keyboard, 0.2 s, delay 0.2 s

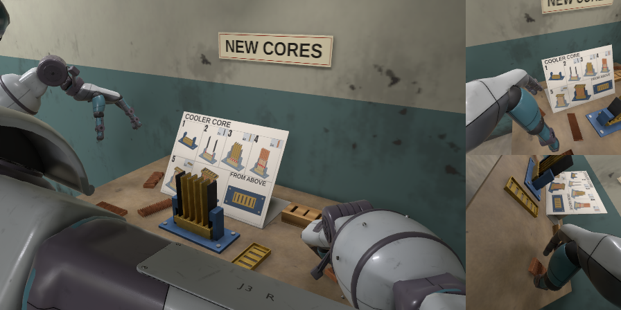R 230 567 702, 44 87 24, -47 -1 88, 35, tips 21 20 153, 21 96 155, 9 54 92. L -369 357 1108, 35 91 -24, -58 0 -82, 119, tips 21 14 152, 30 -130 154, 6 -130 154. Base. Camera 612, 0 38 93, 100 1 0

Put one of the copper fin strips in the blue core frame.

R> f11 x14 thumb 0 3 0 index 1 -5 0 middle 0 0 -2
